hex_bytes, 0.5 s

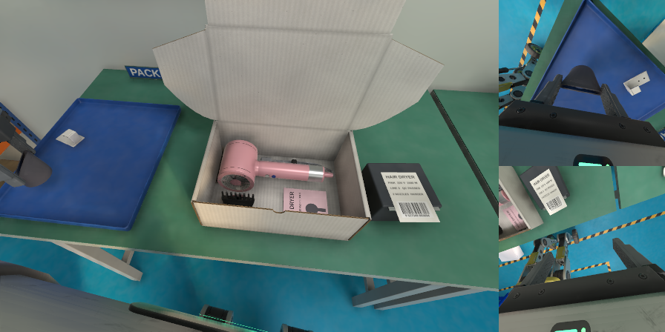R 383 198 90, 0 100 0, 98 0 -21, 110. L -467 386 282, 0 100 1, -27 0 96, 71. Base. Head 12 54. Camera 497, 0 81 59, 100 0 0

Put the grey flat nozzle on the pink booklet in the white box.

8008008008008008000002565A667B8028024E7622800800800800800
